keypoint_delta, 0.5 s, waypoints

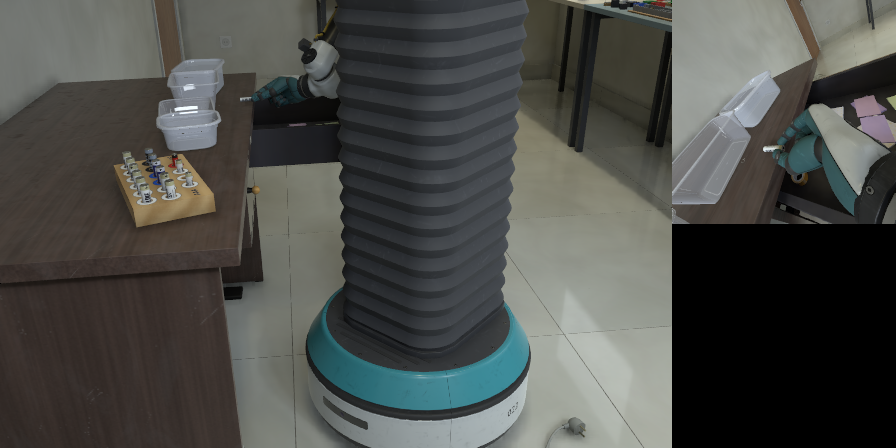R -224 401 1656, -93 34 -14, -14 2 99, 1, tips 16 33 123, 16 55 124, 7 44 66, -10 42 59, -21 40 54. Base. Camera 1141, -1 42 91, 100 3 0

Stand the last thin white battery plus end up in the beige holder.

R500497500500499504501499495t499503499i500497499m500500500r500500500l500500500 B500500500
